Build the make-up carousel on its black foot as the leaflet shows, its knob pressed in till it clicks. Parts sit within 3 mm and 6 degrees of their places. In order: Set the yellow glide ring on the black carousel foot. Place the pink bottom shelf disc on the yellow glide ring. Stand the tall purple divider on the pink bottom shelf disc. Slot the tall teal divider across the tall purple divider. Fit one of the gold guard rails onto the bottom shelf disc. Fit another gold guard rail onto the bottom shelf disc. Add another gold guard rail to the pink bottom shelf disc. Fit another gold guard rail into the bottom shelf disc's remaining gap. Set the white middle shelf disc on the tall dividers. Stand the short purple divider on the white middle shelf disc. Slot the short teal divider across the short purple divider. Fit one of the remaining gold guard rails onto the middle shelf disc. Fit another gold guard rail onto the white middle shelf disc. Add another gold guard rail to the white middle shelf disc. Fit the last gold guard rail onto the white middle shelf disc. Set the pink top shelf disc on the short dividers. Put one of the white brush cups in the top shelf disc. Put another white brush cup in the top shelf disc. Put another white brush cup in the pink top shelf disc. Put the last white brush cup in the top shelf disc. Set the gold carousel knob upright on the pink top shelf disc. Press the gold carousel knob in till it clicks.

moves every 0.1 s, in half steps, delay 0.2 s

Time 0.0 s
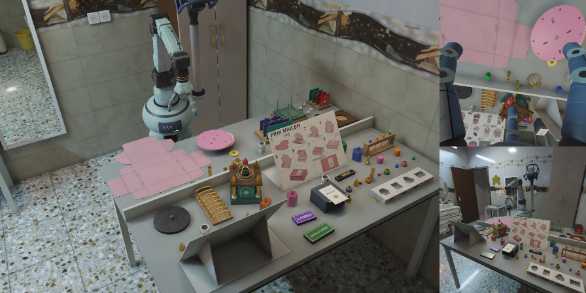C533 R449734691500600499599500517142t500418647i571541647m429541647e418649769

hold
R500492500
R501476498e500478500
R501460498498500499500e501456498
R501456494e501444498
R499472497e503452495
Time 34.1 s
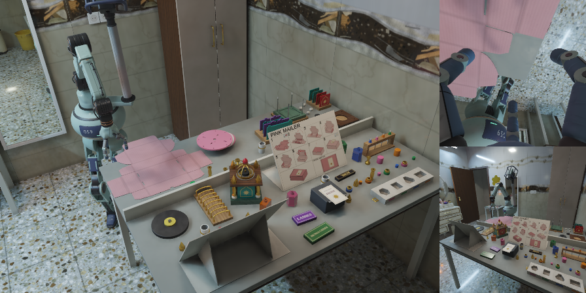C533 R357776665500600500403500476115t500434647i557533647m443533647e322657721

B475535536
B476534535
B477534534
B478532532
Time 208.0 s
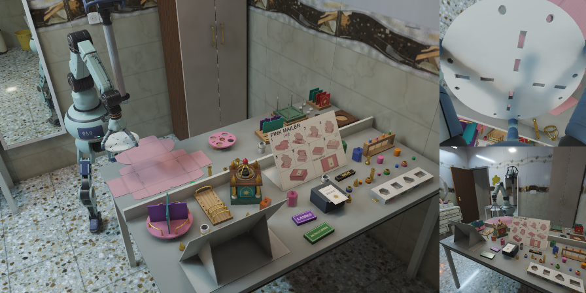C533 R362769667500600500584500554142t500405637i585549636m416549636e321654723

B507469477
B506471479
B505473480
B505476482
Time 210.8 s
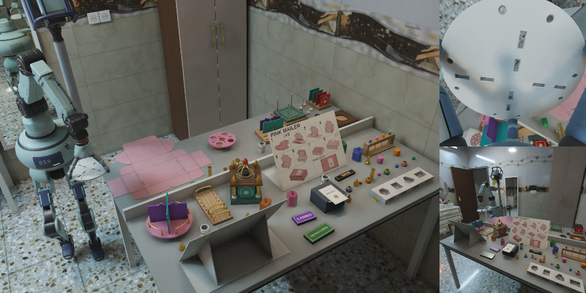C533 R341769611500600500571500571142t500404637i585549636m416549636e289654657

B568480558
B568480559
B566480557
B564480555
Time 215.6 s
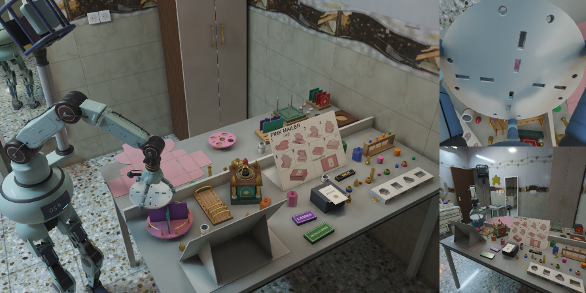C533 R419773568484599503528502596142t500404637i584549636m416549636e352672583

R552520485498500483500
R535526490498500487500
R516526495
R504524500
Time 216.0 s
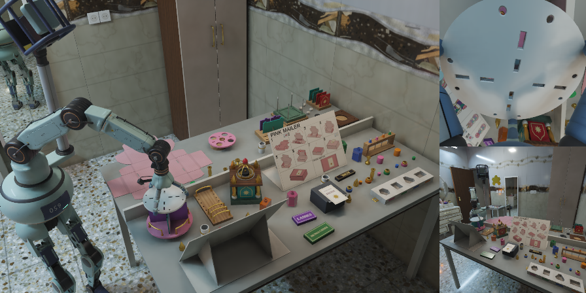C533 R432777564497600502528499596142t500404637i584549636m416549636e356678581

R500512500
Rt501515507m522490510
hold
hold
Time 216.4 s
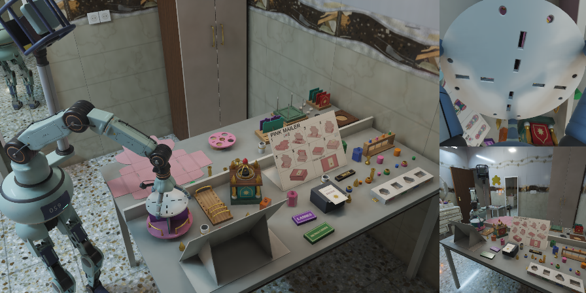C533 R434782564499600501528499596142t500404637i584549636m416549636e358681581

R499500502
R499504502
R499506502
R500506500
R500506500
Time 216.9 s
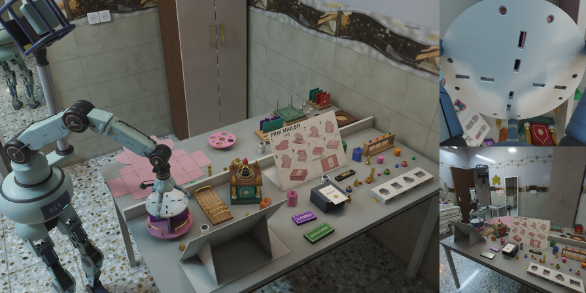C533 R433782564499600501528499596142t500404637i585549636m416549636e358681581

R500506500
R500508500
R500498500t501514506i474486512m522489510
hold
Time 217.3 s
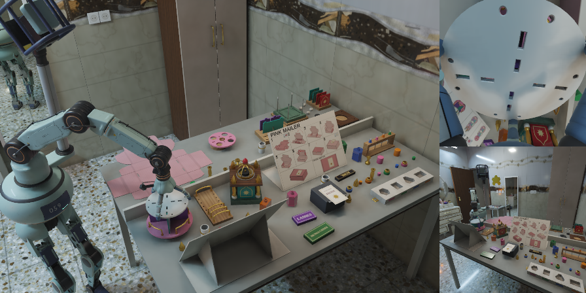C533 R433783564499600502528499596142t500405638i585550636m416549636e358682581

hold
hold
hold
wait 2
R500502500
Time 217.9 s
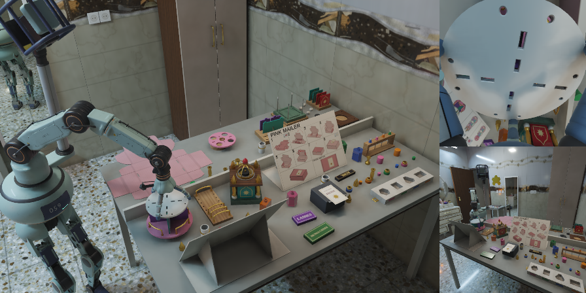C533 R433783564499600501528499596142t500405638i585550636m416549636e358682581

R500504500
R500506500
hold
R501504498498500499500
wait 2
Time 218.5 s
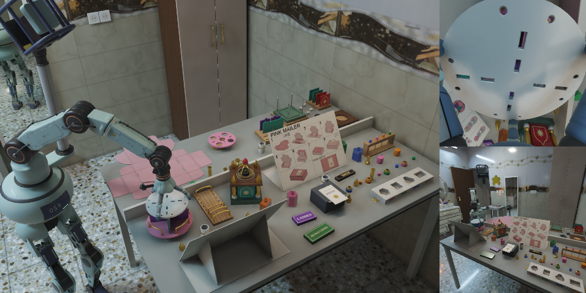C533 R433783564499600502528498596142t500405638i585550636m416550636e359682581

hold
R501502498
R501496498
R501494498i472486512m523488510
R498494499
R498496499497500501500
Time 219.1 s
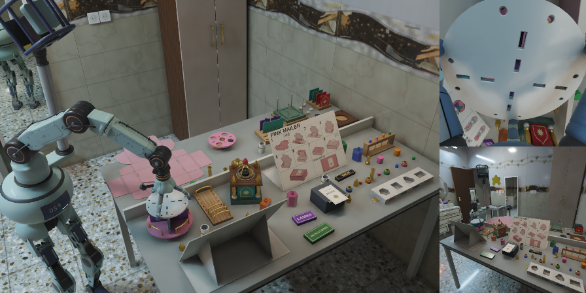C533 R433783564499600502528498596142t500405638i585550636m416549636e358682581

R498502499497500501500
R500508500
R500510500
R500510500
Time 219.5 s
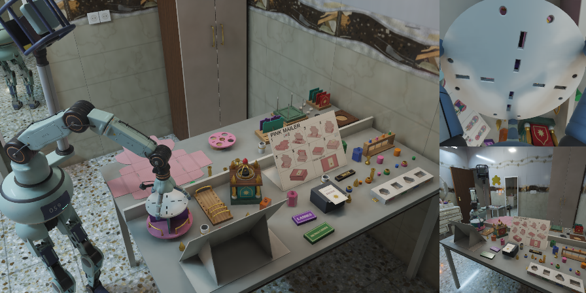C533 R433783564499600500528500596142t500405637i584550636m416549636e358681581

R500508500
R500508500
hold
R500498500
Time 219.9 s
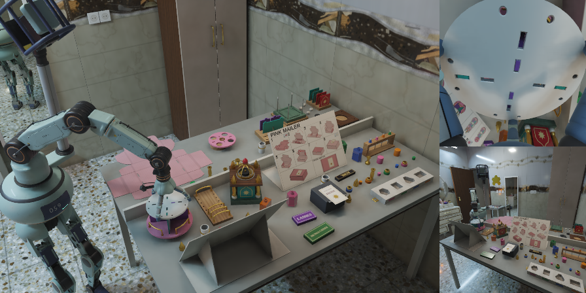C533 R433785564499600500528500596142t500405637i584550636m416549636e359682581

Rt501513506
hold
R500500500
hold
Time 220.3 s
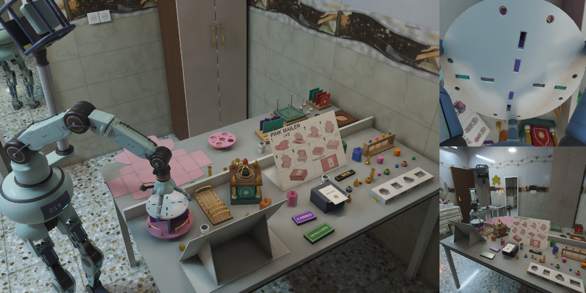C533 R433785564499600500528500596142t500405637i584550636m416549636e359682581

hold
R500502500t500508504i483491509m515493508
Rt500502501i496498502m503498502
Rt500499499i501501499m498501499
Rt500497497i503502498m497502498
Rt500494495i505503497m495503497
Rt500493494i506503496m494504496
Rt500495496i503501498m497502498
hold
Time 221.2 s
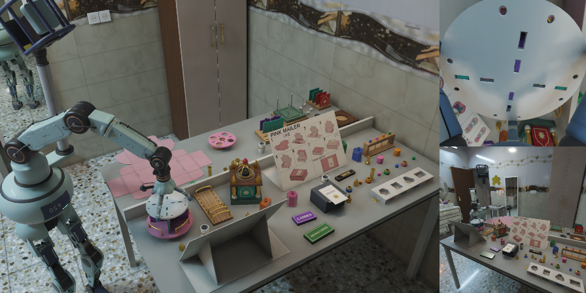C533 R433785564499600500528500596142t500401634i588552634m412551634e359682581

Rt500499500
hold
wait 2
R500474500
R500450500
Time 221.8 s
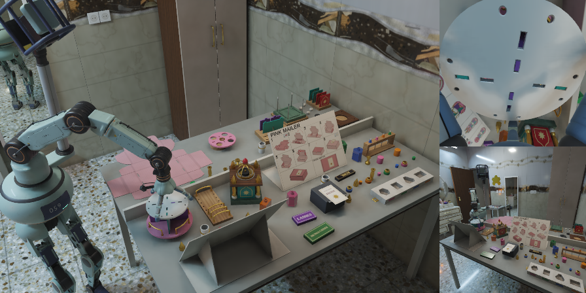C533 R433785564499600500528500596142t500395630i591553632m409553632e359682581

R500438500
R500440500
R500448500
R500460500
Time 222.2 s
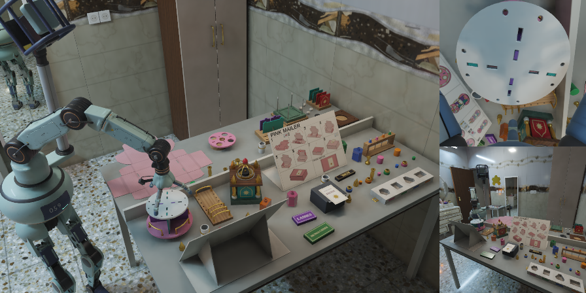C533 R433774564499600500528500596142t500395630i591553632m409553632e356678582

R500480500
hold
R500500500
hold
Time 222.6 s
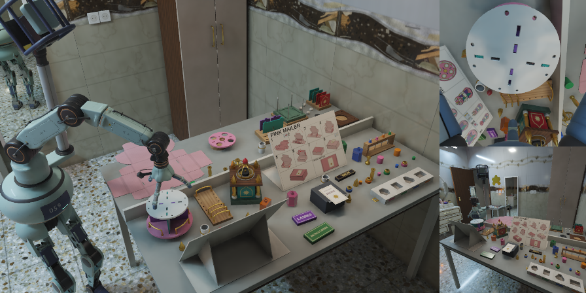C533 R433767564499600500528500596142t500395630i591553632m409553632e354675582

hold
Rt500503503i498498503m502498503
Rt500510509i491495508m509495508
Rt500517513i484491512m516491512
Rt500519512i483490512m517490512
Ri487493508m513493508
Ri493496504m507496504
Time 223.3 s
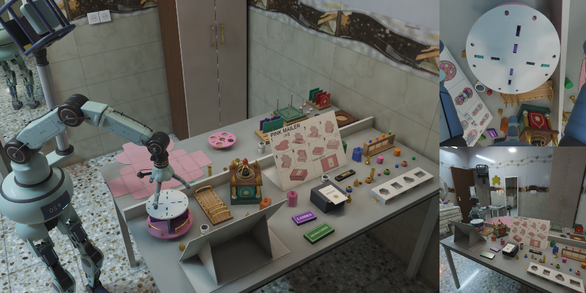C533 R433767564499600500528500596142t500405639i584548639m416548639e354675582

hold
hold
R480502487500494500500t500506500i494496500m506496500
R458504472500488500500t500512500i489494500m511494500
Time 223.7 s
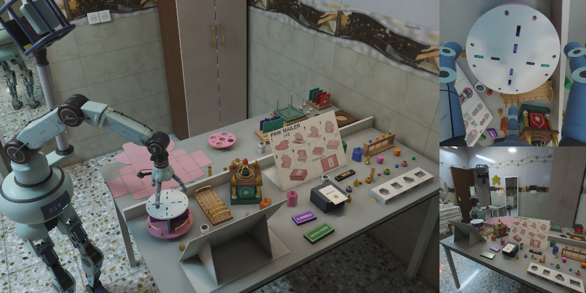C533 R433767564499600500528500596142t500418646i572542646m429542646e354675582

R436506455500482500500t500512500i490494500m510494500
R421508444500476500500t500509500i490494500m509494500
R410510436500474500500t500506500i490494500m510494500
R406510434500474500500t500505500i490494500m510494500
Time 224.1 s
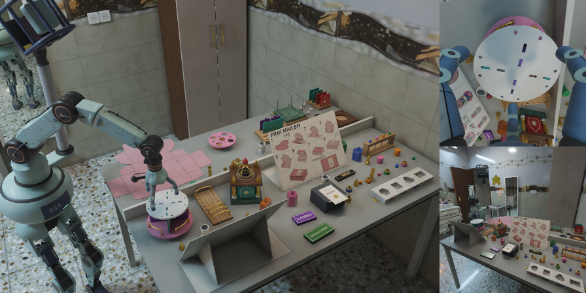C533 R425768558499600500520500598126t500429647i561536647m439536647e350670580

R408512435500474500500t500505500i490494500m510495500
R411514439500474500500t500506500i490494500m510494500
R419514444500476500500t500508500i490494500m510494500
R429514451500478500500t500509500i490494500m510494500
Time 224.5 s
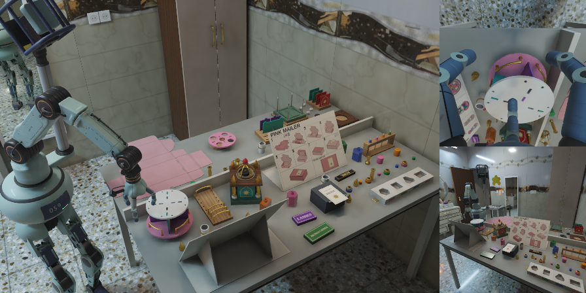C533 R405771543500600500500500600103t500437647i550529647m450529647e339661573

R441512458499482502500t500509500i490494500m510494500
R451512466499486502500t500509500i490494500m510494500
R463508472500488500500t500508500i489494500m511494500
R471506479500490500500t500512500i489494500m511494500
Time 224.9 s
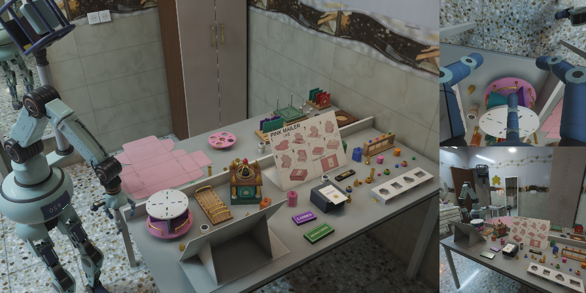C533 R389774532500600500483500599078t500447647i538522647m462522647e332658568

R482504488t500512500i489494500m511494500
Rt500512500i489494500m511494500
Rt500512500i495497500m507496500
Rt500512500i495497500m505497500
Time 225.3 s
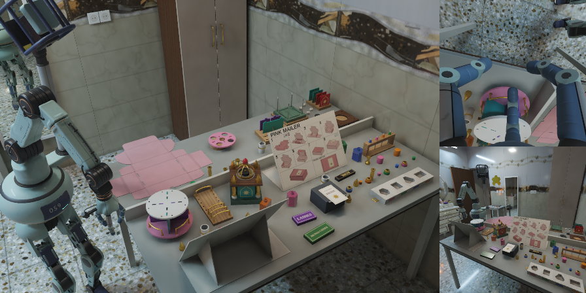C533 R383775527500600500477500597049t500460647i525515647m475515647e329657566

Rt500512500i496498500m504498500
Rt500502499i496497498m504497498
Rt500507497i488493495m512493495
Rt500503499i496498498m504498498
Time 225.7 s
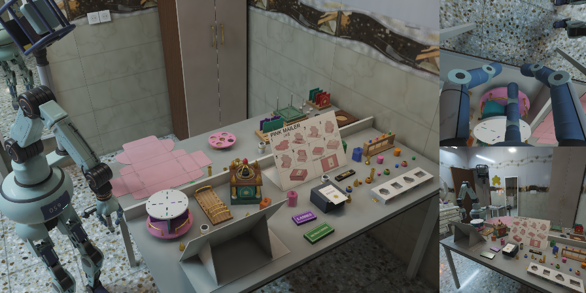C533 R383775527500600500477500597028t500475647i518510647m482510647e329657566

Rt500510497i491495495m509495495 B494502503
Rt500514494i486492491m514492491 B484505508
Rt500498501i503502502m496502502 B473508513
Rt500499501i500500501m500500501 B463511517
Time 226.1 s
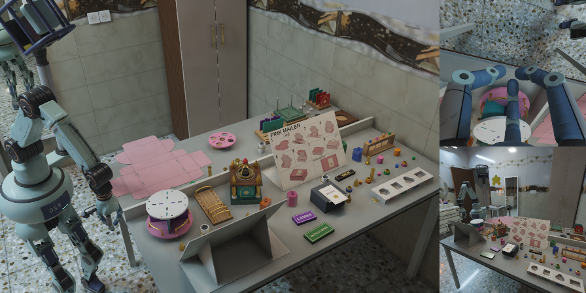C533 R383776528500600500476500597012t500482645i510506643m490506644e329657567

Rt500494504i509507505m490507505 B454513522
B448515525
B442516528
Rt500499501m497502501 B439517529
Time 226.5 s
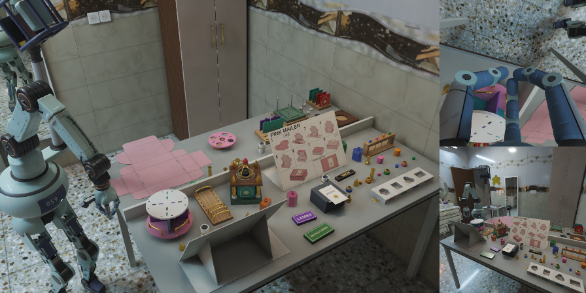C533 R376776546500600500471500596009t500484644i509505644m491505644e321657582

B437517530
B438517530
B441516528
B447515525
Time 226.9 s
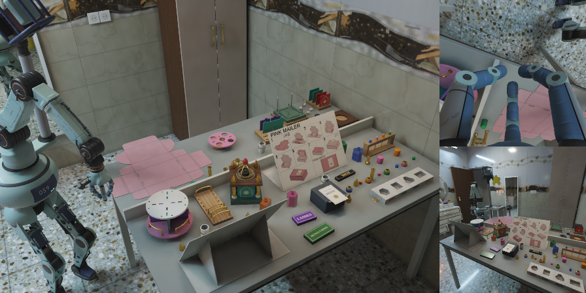C533 R363776575500600500463500593020t500482646i515509646m484509646e304657606

B454513522
B463511518
B472508514
B482505509
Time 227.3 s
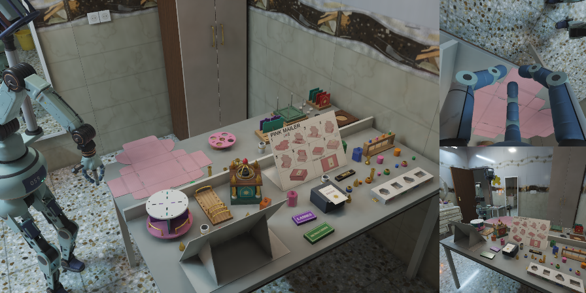C533 R348775601500600500456500590021t500482647i515509646m484509646e287657627

hold
B500503504
B502506510
B502511517
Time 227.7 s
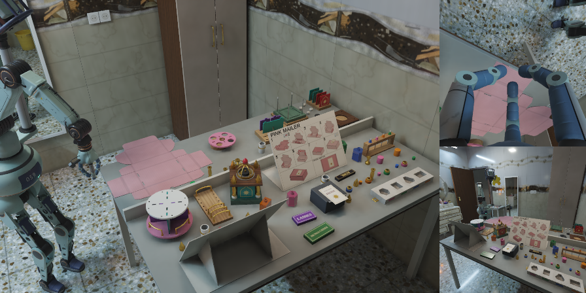C533 R342775610500600500453500588021t500482647i515509646m484509646e281657634

B501515524
B501519531
B502522537
B502526543
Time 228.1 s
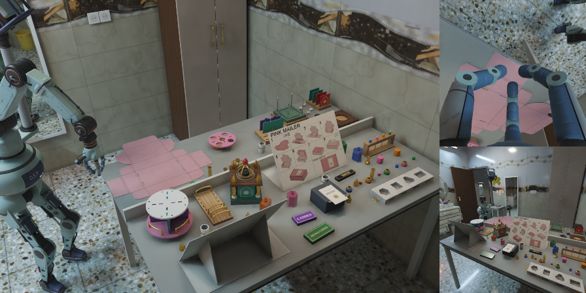C533 R347776619500600500449500586021t500482647i515509646m484509646e284657640

B502529548
B503532552
B503533555
B503535558
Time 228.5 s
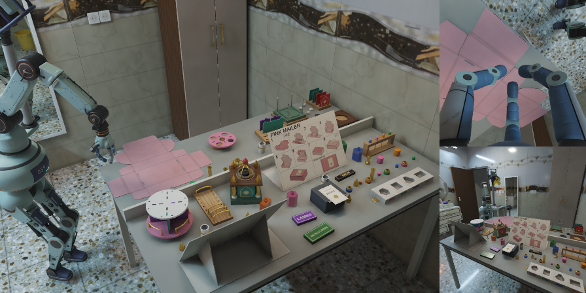C533 R355776645500600500438500579021t500482647i515509646m484509646e290657658

B503537561
B503537562
B503537562
B503537561
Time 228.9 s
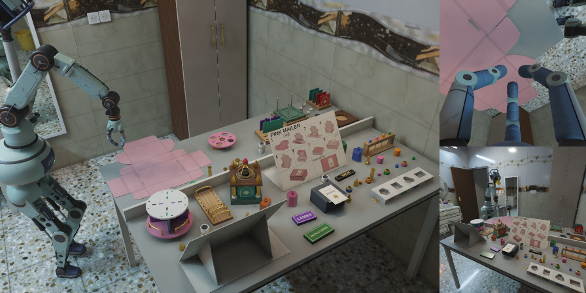C533 R361776682500600500425500566021t500482647i515509646m484509646e295657684

B503537561
B503536559
B503533556
B503531552
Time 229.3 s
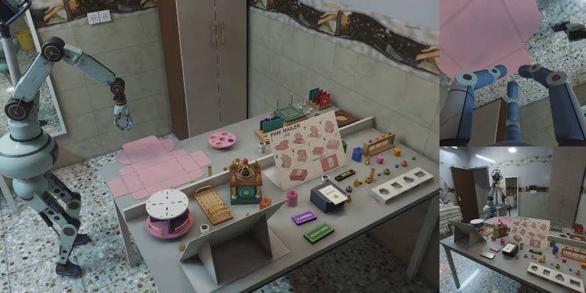C533 R360776723500600500414500551021t500482647i515509646m484509646e295657712

B503529548
B502525542
B502523538
B502519532
